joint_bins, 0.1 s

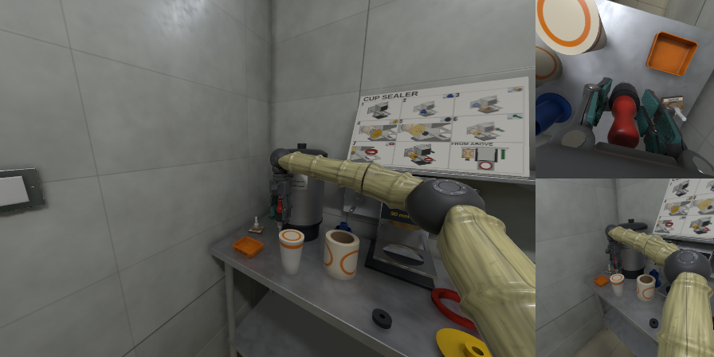R joints 116 11 78 65 115 96 -97, 854 76 167, 0 -1 -100, 50 87 -1, 52. Torso joints 396. Base. Camera 143 15 477, 96 16 -22, 16 -99 0

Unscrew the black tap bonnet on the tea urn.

130 127 124 128 131 126 166 118 128 128 128 128
